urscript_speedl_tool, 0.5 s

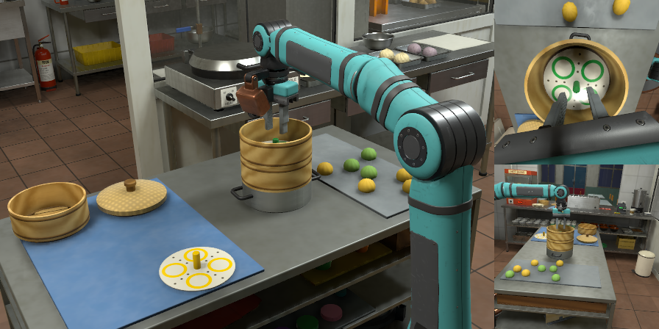R 51 535 1395, 0 100 0, 73 0 -69, 38. Base. Camera 736, -2 42 91, 100 4 0

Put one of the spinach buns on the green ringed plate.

speedl(in_tool([0.137, 0.140, -0.022, 0.00, -0.01, 0.51]), a=5)
rq_move(119)
set_base([0.000, 0.000, 0.000])
